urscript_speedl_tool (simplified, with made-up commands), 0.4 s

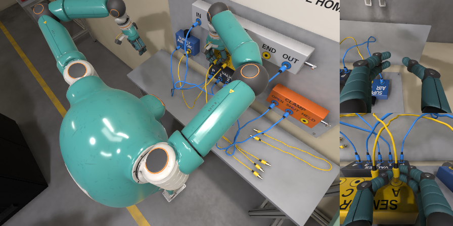R 129 635 627, 5 100 5, -71 1 70, 9, tips 0 -14 145, 12 13 146, -12 11 146. L -239 617 732, 10 99 9, -68 0 73, 25, tips 0 22 145, 12 -20 146, -12 -21 146. Base. Camera 1675, -11 86 49, 99 13 0

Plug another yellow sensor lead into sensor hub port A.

right: speedl(in_tool([-0.027, -0.002, 0.004, 0.00, 0.00, 0.00]), a=5)
right: rq_move(255)
right: set_thumb([0.000, 0.004, -0.005])
right: set_index([0.000, 0.000, 0.000])
right: set_middle([0.000, 0.000, 0.000])
left: speedl(in_tool([0.012, -0.002, -0.003, 0.00, -0.01, 0.00]), a=5)
left: rq_move(205)
left: set_thumb([0.000, 0.000, 0.000])
left: set_index([0.000, 0.000, 0.000])
left: set_middle([0.000, 0.000, 0.000])
set_base([-0.001, 0.000, 0.000])
